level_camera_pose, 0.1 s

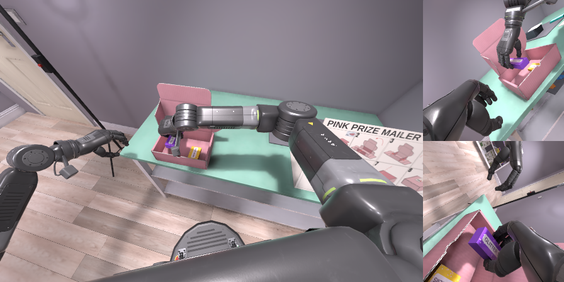R -158 473 398, 9 91 40, -98 0 21, 37, tips 15 19 125, 21 71 126, 4 71 125, -12 71 122, -27 68 110. L -356 460 321, 18 94 29, -50 34 -79, 34, tips 15 -22 124, 21 -71 125, 4 -72 125, -12 -72 121, -28 -74 110. Base. Head -10 50. Camera 1390, 1 79 62, 100 -1 0
R461618350509591540402500521037t500500500i500500500m500500500r500500500l500500500 L411615330518594529450534421034t500500500i500500500m500500500r500500500l500500500 B500500500 E500500

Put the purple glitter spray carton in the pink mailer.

R461622350509591540402500521022t501513498i500494499m499495499r500499500
